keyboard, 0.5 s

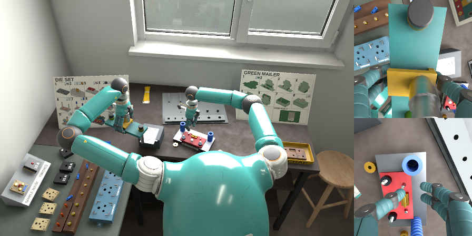R 85 1147 1123, 0 100 -1, 45 1 89, 25, tips 0 -22 145, 12 20 146, -12 21 147. L -236 990 977, 0 100 0, 44 -1 90, 65, tips 0 41 145, 12 -41 146, -12 -41 146. Base. Camera 1979, 1 69 72, 100 -1 0

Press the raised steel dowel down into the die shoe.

R> d1 f27 w1 x1 L> x15
